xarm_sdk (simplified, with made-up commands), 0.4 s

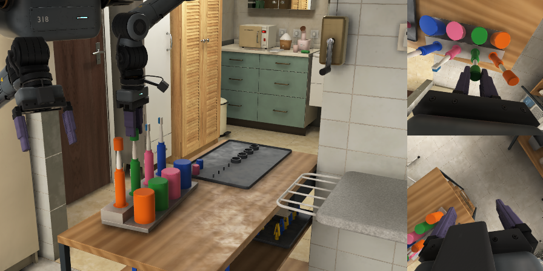R 507 -302 294, 44 -10 -89, -15 -99 3, 94. L 411 4 237, 0 0 -100, 38 -92 0, 25. Camera 1459 -793 619, -67 69 -29, 72 70 1
right.set_servo_cartesian([507.1, -301.9, 294.0, 178.0, -26.6, -8.0])
right.set_gripper_position(850)
left.set_servo_cartesian([411.4, 4.4, 237.1, 179.8, 0.1, 22.4])
left.set_gripper_position(228)

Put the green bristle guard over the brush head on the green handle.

left.set_servo_cartesian([410.8, 4.3, 233.9, 179.8, 0.1, 22.4])
left.set_gripper_position(346)
